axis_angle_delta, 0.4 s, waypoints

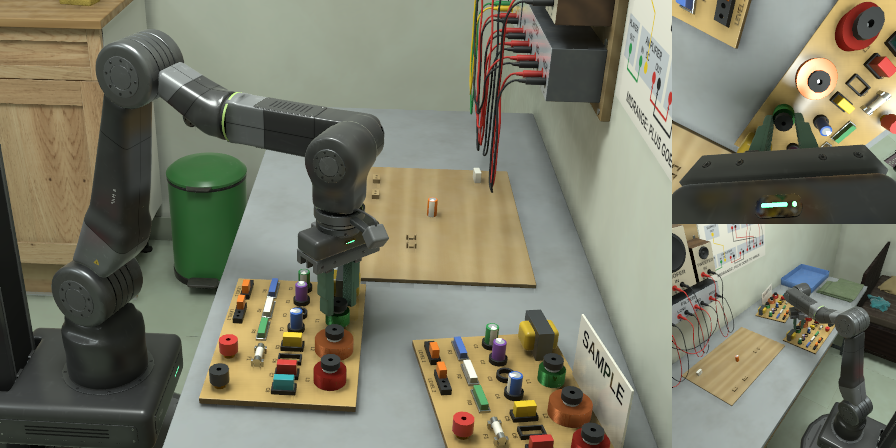R 499 -240 48, 0 0 -100, -74 -67 0, 31. Base. Camera 565 -1333 735, -6 89 -46, 100 7 1

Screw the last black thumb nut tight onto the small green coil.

position: 0.0 0.0 0.0; rotation: 0.00 0.00 1.00 54.2
base: 0.0 0.0 0.0
